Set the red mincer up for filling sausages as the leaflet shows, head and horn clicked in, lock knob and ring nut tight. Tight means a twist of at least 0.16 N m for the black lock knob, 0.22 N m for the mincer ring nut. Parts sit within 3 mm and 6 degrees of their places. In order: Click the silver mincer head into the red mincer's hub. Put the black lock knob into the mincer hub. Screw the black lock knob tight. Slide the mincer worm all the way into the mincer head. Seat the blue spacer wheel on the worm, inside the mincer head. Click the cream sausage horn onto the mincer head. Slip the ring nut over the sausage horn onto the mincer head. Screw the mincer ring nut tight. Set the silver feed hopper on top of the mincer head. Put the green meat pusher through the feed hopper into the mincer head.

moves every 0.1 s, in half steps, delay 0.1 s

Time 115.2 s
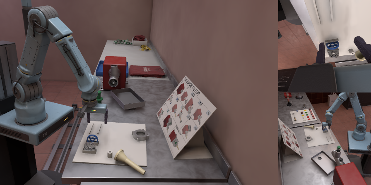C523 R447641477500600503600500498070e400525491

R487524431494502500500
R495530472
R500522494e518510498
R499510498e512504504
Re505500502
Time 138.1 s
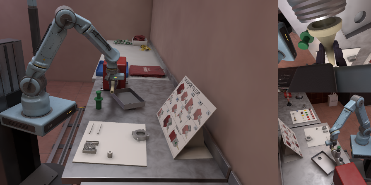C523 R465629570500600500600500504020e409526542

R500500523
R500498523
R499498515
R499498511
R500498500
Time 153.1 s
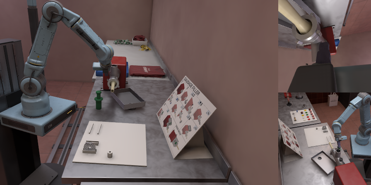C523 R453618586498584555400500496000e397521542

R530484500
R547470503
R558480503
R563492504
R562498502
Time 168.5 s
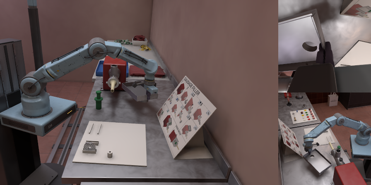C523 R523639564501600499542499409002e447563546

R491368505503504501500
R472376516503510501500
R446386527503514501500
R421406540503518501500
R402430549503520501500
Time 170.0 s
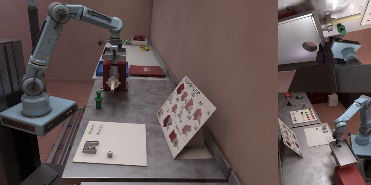C523 R466591593500600498503498400002e398522553

hold
hold
R502498499504500501500
R500498500
hold
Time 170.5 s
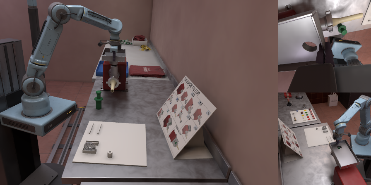C523 R466591593500600499504499400002e398522553

R500498500504500501500
hold
R502502499
R503510501506500498500
R504518501
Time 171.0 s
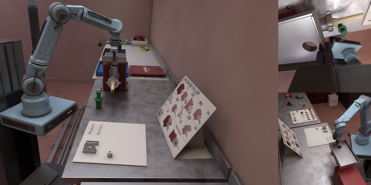C523 R466592593500600500504500400002e398523553

R502522499
R500524500
R500524500
R501522502
R500520500
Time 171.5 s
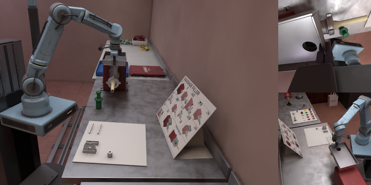C523 R467599593501600501504501400002e399523553

R500512500
hold
hold
hold
R500498500
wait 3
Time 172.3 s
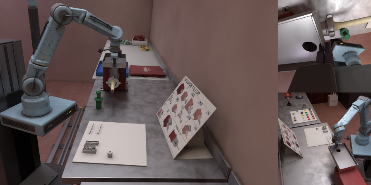C523 R467601593500600501504501400002e400524553

hold
hold
hold
hold
R500500500500500500510
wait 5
R499482504
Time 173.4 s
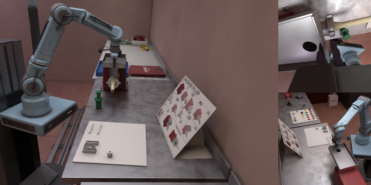C523 R467601593500600501504501400016e400524553

R498460505
R487436494
R473424476500500500536
R451448449
R436492431
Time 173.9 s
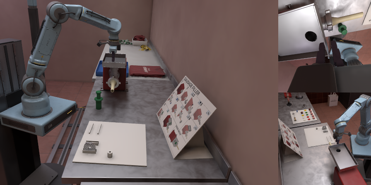C523 R464589591501600501504501400019e394521551

R446550441501498502500
R463594460
R472614469
R471616470
R474608473
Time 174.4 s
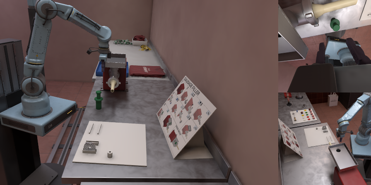C523 R450608577500600501505501400052e386518545

R480596477
R487570486
R494544494
R499522498
R500510500
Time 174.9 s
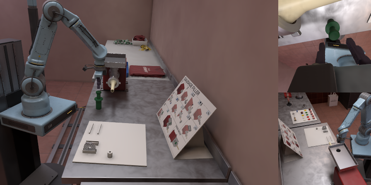C523 R446628573500600501505501400052e393520547

hold
hold
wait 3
R501498502
hold
hold
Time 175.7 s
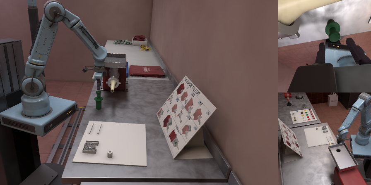C523 R446628573500600501505501400052e393520547

hold
R501516496497500499495
R499530490
R499536490
R499534490
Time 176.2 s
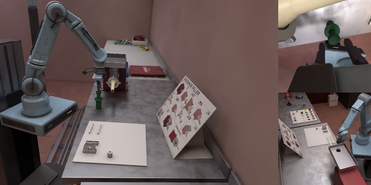C523 R446632572500600500505500400047e395521548

R501530491
R500524494
R499512496
hold
hold
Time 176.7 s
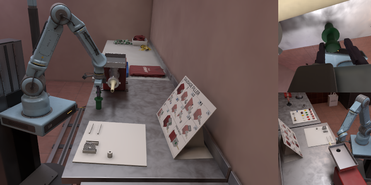C523 R446638570500600500505500400047e400523549

R502500499500498500460
R502500499500498500460
R500500500500500500460
R500500500500500500462
R500500500
hold
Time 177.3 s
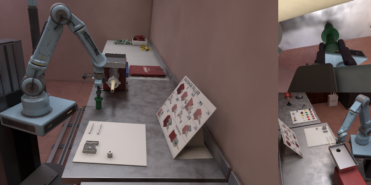C523 R446638570500600500505500400032e401523549

hold
hold
R500478500
R501454502
R503428508
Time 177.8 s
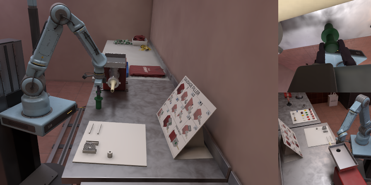C523 R446637570500600500505500400032e399522548

R506412513
R512396521
R514386529
R516380533
R517380530
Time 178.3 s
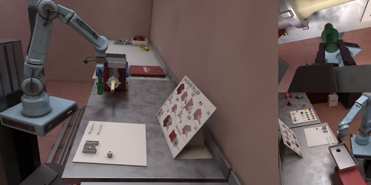C523 R449608575501600500505500400032e383517545

R517380532500502500500
R517380532
R517380532
R518382534
R524388545
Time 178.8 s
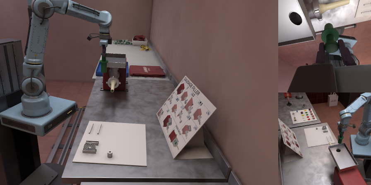C523 R453574583501600499504499400032e382517545

R531406559
R545456582
R552506596
R543550580
R526568550
